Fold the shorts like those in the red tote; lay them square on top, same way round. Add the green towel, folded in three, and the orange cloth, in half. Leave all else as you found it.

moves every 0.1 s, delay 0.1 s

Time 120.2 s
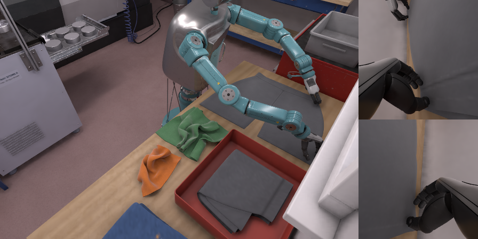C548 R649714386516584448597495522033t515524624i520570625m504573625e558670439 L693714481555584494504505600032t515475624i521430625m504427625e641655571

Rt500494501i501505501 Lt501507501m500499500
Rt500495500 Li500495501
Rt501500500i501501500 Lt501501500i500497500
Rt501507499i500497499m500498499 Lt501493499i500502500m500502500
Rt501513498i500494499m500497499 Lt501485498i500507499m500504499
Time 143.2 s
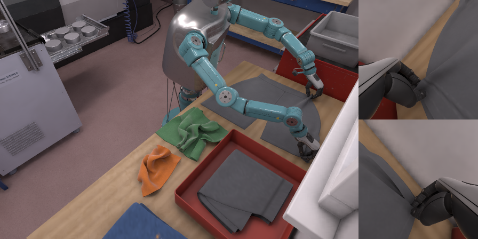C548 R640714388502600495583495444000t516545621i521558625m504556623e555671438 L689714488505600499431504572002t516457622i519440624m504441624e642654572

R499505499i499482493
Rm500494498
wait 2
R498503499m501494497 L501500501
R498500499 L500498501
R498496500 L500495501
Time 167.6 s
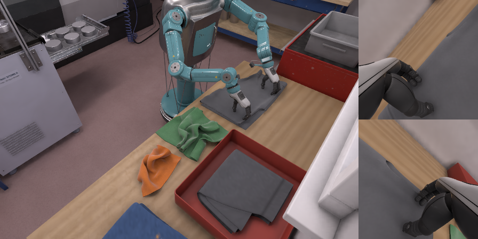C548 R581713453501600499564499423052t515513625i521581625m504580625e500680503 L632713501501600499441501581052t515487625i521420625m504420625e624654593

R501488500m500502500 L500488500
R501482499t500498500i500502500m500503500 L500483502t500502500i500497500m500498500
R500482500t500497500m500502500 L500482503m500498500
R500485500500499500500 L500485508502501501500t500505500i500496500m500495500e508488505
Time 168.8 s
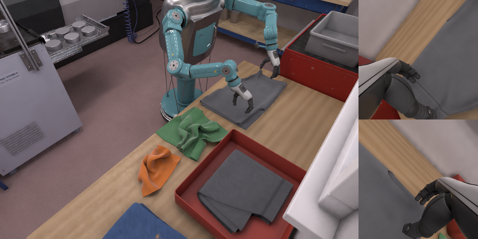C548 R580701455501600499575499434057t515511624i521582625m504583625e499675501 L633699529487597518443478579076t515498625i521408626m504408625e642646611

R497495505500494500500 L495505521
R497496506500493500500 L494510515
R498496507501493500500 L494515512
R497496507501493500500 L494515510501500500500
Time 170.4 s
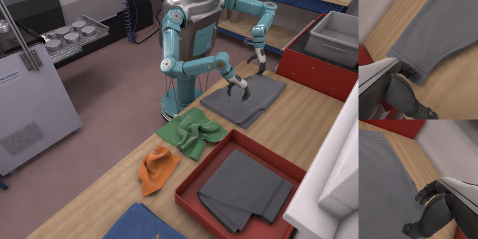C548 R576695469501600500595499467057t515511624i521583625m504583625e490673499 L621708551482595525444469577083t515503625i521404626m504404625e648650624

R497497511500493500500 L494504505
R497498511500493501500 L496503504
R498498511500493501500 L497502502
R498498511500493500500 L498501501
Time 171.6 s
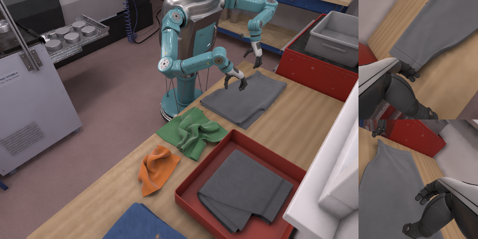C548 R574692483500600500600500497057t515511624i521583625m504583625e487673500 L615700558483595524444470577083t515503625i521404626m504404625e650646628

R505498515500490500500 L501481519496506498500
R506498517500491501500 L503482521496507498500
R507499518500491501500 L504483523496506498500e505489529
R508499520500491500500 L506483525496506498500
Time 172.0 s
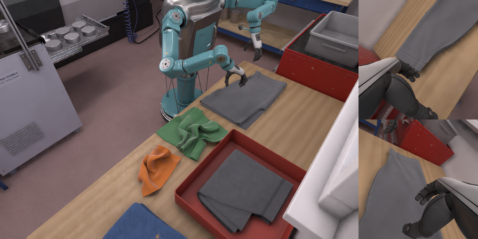C548 R575691489500600500600500510057t515511624i521583625m504583625e490673500 L616692566487597520450476583083t515503625i521404626m504404625e652643637

R509498521501490500500 L508483527496506498500
R510498522501490500500 L511483530496506498500
R511499523500491500500 L512484532496506499500
R512499525500491500500 L514485534496506498500
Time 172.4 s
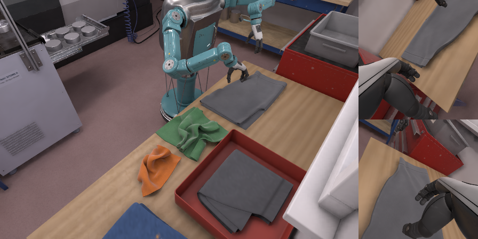C548 R579691497500600500597500524057t515511624i521583625m504583625e494674500 L619685577492599515457483589083t515503625i521404626m504404625e654639653

R513498525500491500500 L516486536496506498500
R514498525500491500500 L519486538497506498500
R514499526500491500500 L520487540497506498500
R514499527500491500500 L522488542496506498500
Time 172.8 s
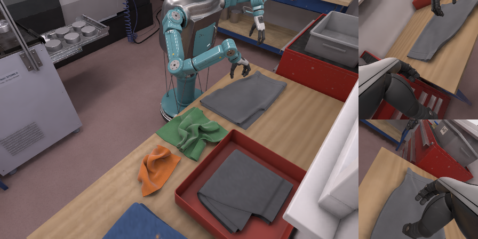C548 R585690508499600500593500536057t515511624i521583625m504583625e501675501 L626679592495599509465490593083t515503625i521404626m504404625e650639677

R515499527500490500500 L523489544496506498500
R515499527500490500500 L525489546496506498500
R515500527500491500500 L527490547496506498500e454505549
R512499521500493500500 L522493537497505499500
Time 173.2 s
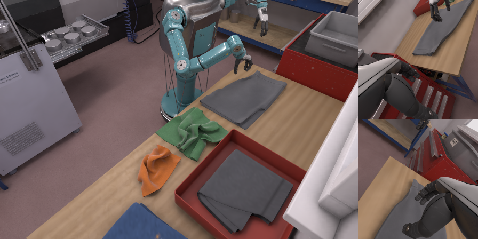C548 R591690519499600500587501549057t515511624i521583625m504583625e510675503 L636674610499600503473497596083t515503625i521404626m504404625e635639703

R506500511 L511497519
hold
hold
hold
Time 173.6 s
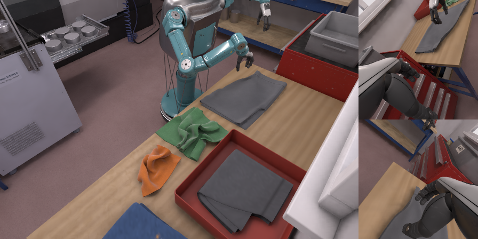C548 R594690524499600500584501554057t515511624i521583625m504583625e514675504 L642672619500600500477500597083t515503625i521404626m504404625e625641712

B501499501
B506494503
B514485507
B524476512
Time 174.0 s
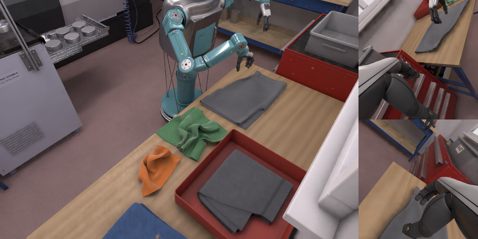C548 R595690524499600500584501555057t515511624i521583625m504583625e514675503 L642672619500600500477500597083t515503625i521404626m504404625e625641711

B533468516
B539462519
L501500499 B542458521
B542458521
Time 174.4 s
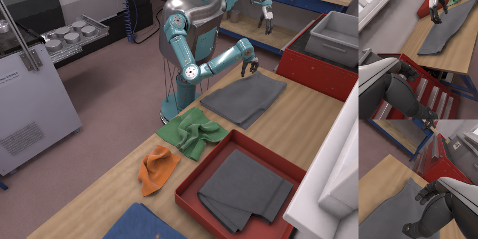C548 R600690508499600500581501558057t515511624i521583625m504583625e520675484 L643672606500600500473500596083t515503625i521404626m504404625e621641697

B539461519
B534467517
B526475513
B517484508
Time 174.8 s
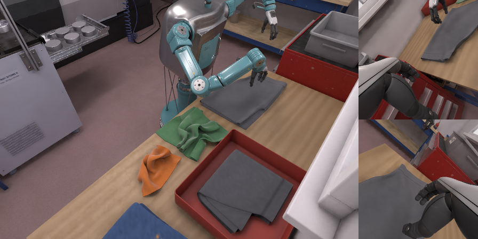C548 R606690489499600500578501563057t515511624i521583625m504583625e529675460 L644672588500600500467499594083t515503625i521404626m504404625e617641678

hold
hold
hold
hold
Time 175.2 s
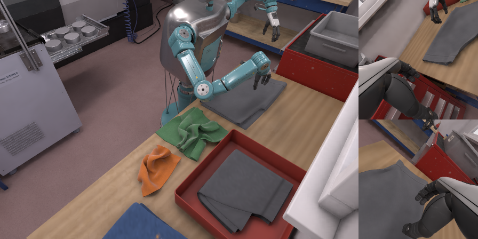C548 R609690484499600500577501564057t515511624i521583625m504583625e531675455 L645672584500600500466500594083t515503625i521404626m504404625e617641674

hold
hold
hold
R512503517500499500500
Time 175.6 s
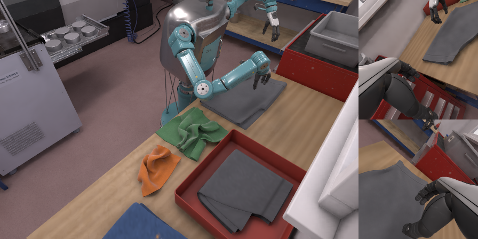C548 R608690485499600500577501564057t515511624i521583625m504583625e531675455 L645672585500600500466500594083t515503625i521404626m504404625e616641674

R524505534499498501500
R529506543499497501500
R528507540499497500500
R525508537500497500500
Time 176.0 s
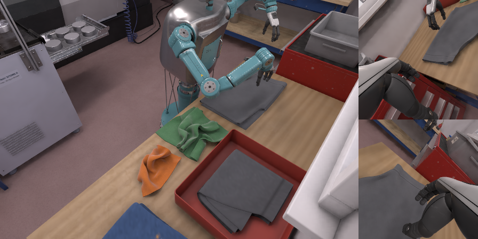C548 R617691496498600499575502566058t515511624i521583625m504583625e540675460 L645672585500600500466500594083t515503625i521404626m504404625e616641674

R524508535500497500500
R523509533499497500500
R521509531499498500500
R519509528499498500500
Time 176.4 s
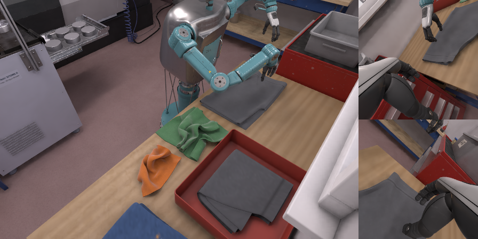C548 R627695510497600498572503569058t515511624i521583625m504583625e552675470 L645672584500600500466500594083t515503625i521404626m504404625e616641674

R518510525499497500500
R516511522499497500500
R514511519500497500500e512494513
R512510516500497500500e510490508
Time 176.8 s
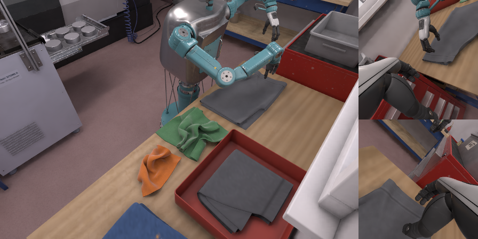C548 R635699521497600496569505572058t515511624i521583625m504583625e559673478 L645672584500600500466500594083t515503625i521404626m504404625e616641674

R510510513e508489505
R508511511500499500500e506491504
R508512509e506492504
R507513508e505493503
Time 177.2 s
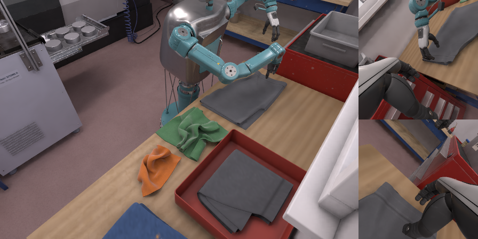C548 R639704526496600496567505574058t515511624i521583625m504583625e563669481 L645672585500600500466500594083t515503625i521404626m504404625e616641674

R506514507e504494502
R504515505e503495501
R503514503e502496501
hold
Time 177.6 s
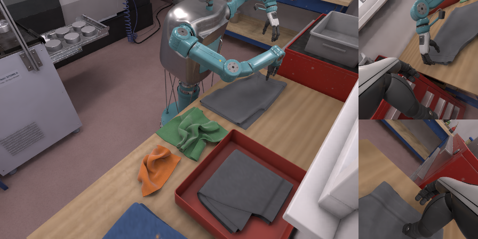C548 R642710529496600496567505574058t515511624i521583625m504583625e565666482 L645672584500600500466500594083t515503625i521404626m504404625e616641674

R500503501
R500501500
hold
hold
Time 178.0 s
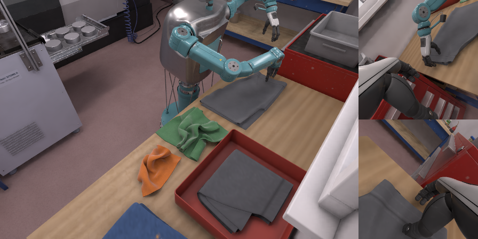C548 R642712530496600496567505574058t515511624i521583625m504583625e565666483 L645672584500600500466500594083t515503625i521404626m504404625e616641674

hold
hold
R500499501
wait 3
R500503500
R500505500e500497498
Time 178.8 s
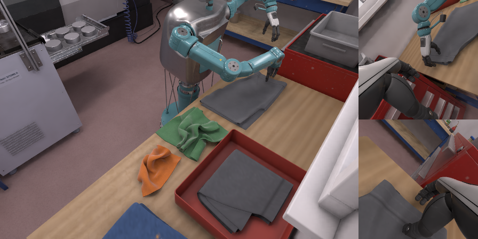C548 R642712530496600496567505574058t515511624i521583625m504583625e565666483 L645672584500600500466500594083t515503625i521404626m504404625e616641674

R500506500e501496498
R500505500e501496498
hold
hold
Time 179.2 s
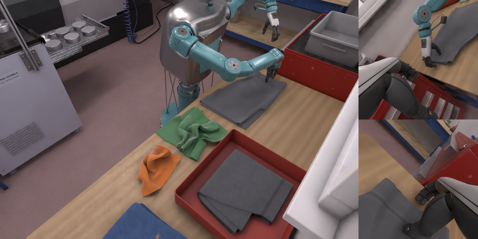C548 R642714530496600496567505574057t515511624i521583625m504583625e565665482 L645672584500600500466500594083t515503625i521404626m504404625e616641674

R499502499t500502500i500498500m500498500
R498502498501500499500t500506500i500497500e498498495
R498502497t501515499i500491499m500495499e498496494
R498501497500500500500t502519498i500488499m500494499e500495495
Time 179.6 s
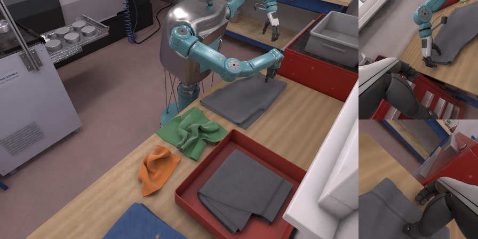C548 R642714530497600497567504574055t515512624i521582625m504582625e565664481 L645672585500600500466500594083t515503625i521404626m504404625e616641674

Rt502526495i500484497m500491498e501495496
R499502499t502522495i500487498m500491499
R499501499t499493501i500504501m500499501
R498501498t499495502i500502501m500501501
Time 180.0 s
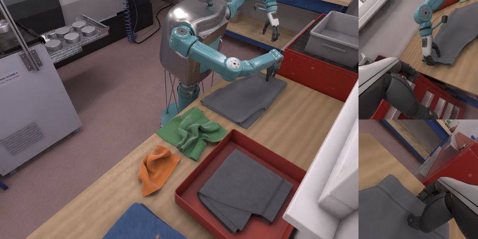C548 R641714529497600497567505574022t516533621i521567623m504573624e565662479 L645672584500600500466500594083t515503625i521404626m504404625e616641674

Rt500499501i500497500m500499500
R498502497t500506499i500493499
R498502497t501508499i500493499m500496500
R498502498499500501500t501508499i500494499m500496500
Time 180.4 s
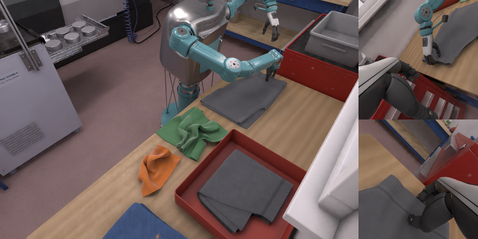C548 R641714528497600497567504574023t516531622i521566624m504572624e564662478 L645672585500600500466500594083t515503625i521404626m504404625e616641674

R499502498t501508499i500493499m500496500
R499502498t500505499i500495499
Rt500501500i500498500
R499502499t499498501i500500501
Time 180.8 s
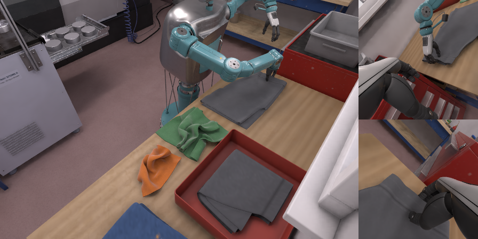C548 R640714528496600496567505574013t516537622i521561623m504568624e564662478 L645672585500600500466500594083t515503625i521404626m504404625e616641674

Rt499496501i500501501
Ri500501501m500500501
Rt499496502
Rt500497501
Rt500497501i500501500
Rt500496501m500499500
R499502499t500495501m500498500
R499502498t500496501i500501500m500499500
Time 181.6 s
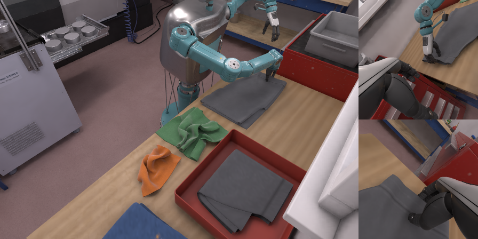C548 R640714528496600496567505574017t516534623i521564625m504567625e564662478 L645672585500600500466500594083t515503625i521404626m504404625e616641674

Rm500499500
R499502498t500507498i500495499m500497499
Rt501517495i499488497m500494498
Rt502523491i499484495m500492497
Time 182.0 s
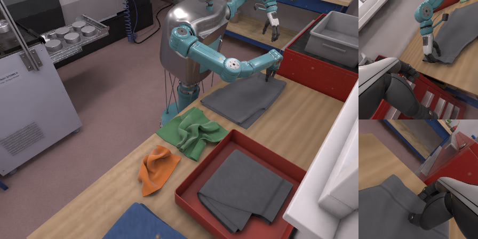C548 R640714527496600496567506574014t516535623i521563625m504565625e564662477 L645672585500600500466500594083t515503625i521404626m504404625e616641674

Rt502520492
Rt502516493i500488496m500494498
R499501499i499489496
Rt503517493i499487495m500496499
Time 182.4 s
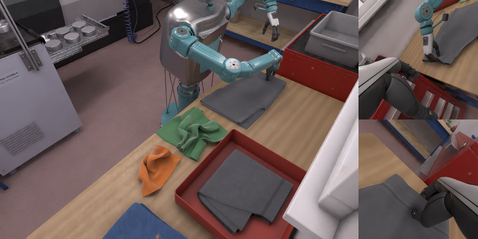C548 R640714527496600496567506574000t515544620i521557624m504558622e564662477 L645672584500600500466500594083t515503625i521404626m504404625e616641674

Rt503517492i499486494m500496499
Rt503518492i500485494m500495499
R500502499i499484494
hold
R499501498t503519491m501495498
Ri499483493m501495498
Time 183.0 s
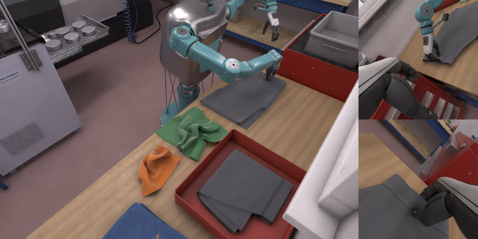C548 R639714527496600496567505574000t515545621i520558624m504556623e563662477 L645672585500600500466500594083t515503625i521404626m504404625e616641674

hold
Rm500494498
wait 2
R499499499t504520491
R499496499
R499493498i500482493
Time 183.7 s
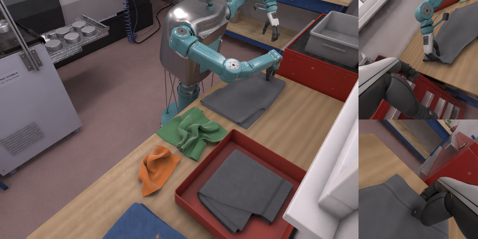C548 R639713527496600496567505574000t514545621i520558624m504556623e563662476 L645672585500600500466500594083t515503625i521404626m504404625e616641674

R499491498t504520490
R498490498502500499500m500493497e497494494
R498489498503500497500i498482492
R497488496503500497500t503521489
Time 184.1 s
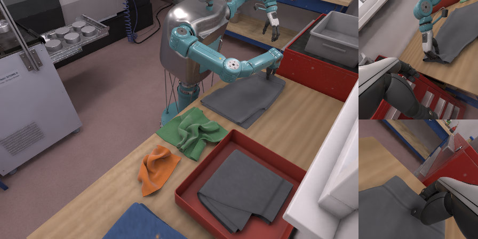C548 R638710526497600497567505574000t515545622i522557625m504556624e562660475 L645672584500600500466500594083t515503625i521404626m504404625e616641674

R496487495504500497500i498482492
R495486494504500497500
R494486494504500497500
R494485493503500497500
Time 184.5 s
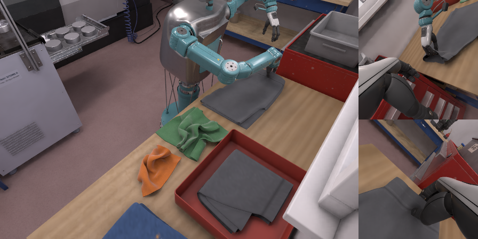C548 R637705524502600502567498574000t515545622i523556625m504556624e559660470 L645672584500600500466500594083t515503625i521404626m504404625e616641674

R494485493503500498500
R496490495502500499500
hold
hold
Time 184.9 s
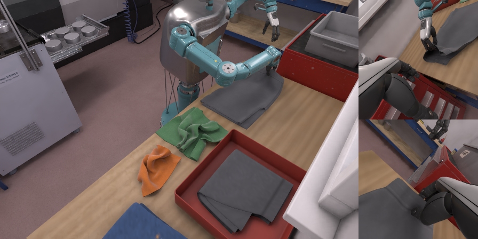C548 R635699522505600506567492574000t515545622i523556625m504556624e555659466 L645672584500600500466500594083t515503625i521404626m504404625e616641674

hold
hold
R506506500499500501500
R512512500498500502500
R514515500497500502500
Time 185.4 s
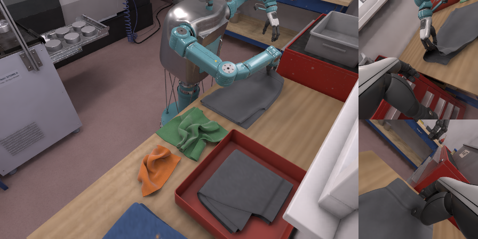C548 R636700522505600505567493574000t515545622i523556625m504556624e556659466 L645672584500600500466500594083t515503625i521404626m504404625e616641674

R512514500497500502500
R510513501497500502500
R507512502497500502500
R505511503497500502500
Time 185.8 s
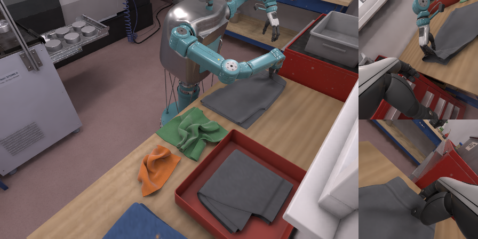C548 R641706521501600502567498574000t516545622i523556625m504555623e561660472 L645672584500600500466500594083t515503625i521404626m504404625e616641674

R504510503497500502500
R503509503
R503508503498500501500
R502507502498500501500e505496505
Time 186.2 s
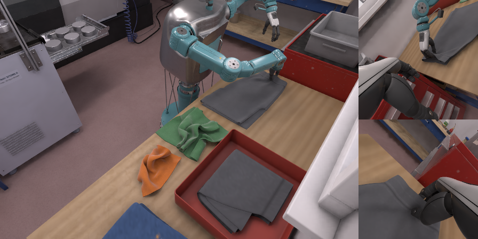C548 R642710523498600498567503574000t516545622i523556625m504555623e563661476 L645672585500600500466500594083t515503625i521404626m504404625e616641674

R502506501498500501500e505493504
R501504501499500501500
hold
hold
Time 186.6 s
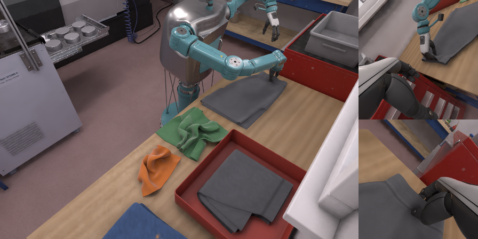C548 R643713523496600495567506574000t516545622i523556625m504555623e565659478 L645672584500600500466500594083t515503625i521404626m504404625e616641674

hold
R501500501t503518491i497484493m501494498
R502500502t501507497i497492496m501498499
R503500503t500493502i498501500m500503501
R503499503t500489503i498503501m500504502
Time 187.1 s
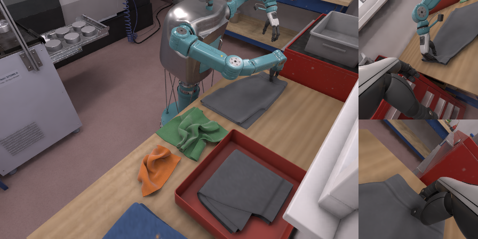C548 R643713524496600495567506574000t515545622i522557625m504556624e565659479 L645672584500600500466500594083t515503625i521404626m504404625e616641674

R503499503t500484503i499507501m500508502
R502499503i499504500m500504501
R502500503t500490501i500507500m500507500
Rt500499500i500501500m500501500
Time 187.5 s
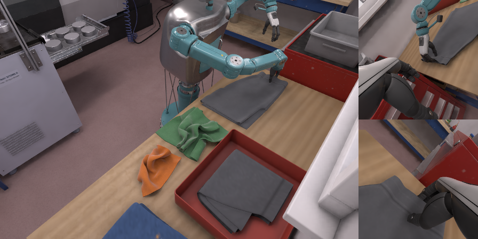C548 R644712525496600496567506574017t515530625i521562625m504562626e566659481 L645672585500600500466500594083t515503625i521404626m504404625e616641674

R501499501t500496500i500505500m500506500
Ri500504500
hold
hold
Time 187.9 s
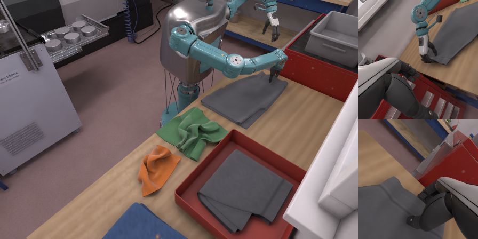C548 R645712525496600496567506574027t515526625i521567625m504568626e567659481 L645672584500600500466500594083t515503625i521404626m504404625e616641674

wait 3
Rt500499500i500501500m500501500
Rt500497500i500503500m500503500
R500499500
hold
hold
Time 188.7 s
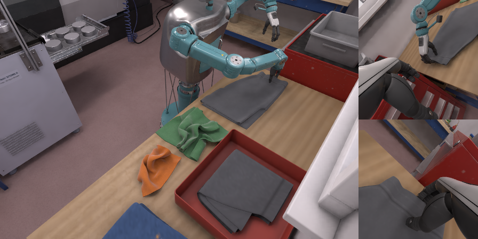C548 R645712525496600496567506574032t515523625i521571626m504571626e567659481 L645672584500600500466500594083t515503625i521404626m504404625e616641674

hold
Rt500498500i500501500m500501500
Rt500496500i500503500m500503500
R500499501t500498500i500501500m500501500
R499499501t500495500i500505500m500505500
R499498501t500499500i500501500m500501500
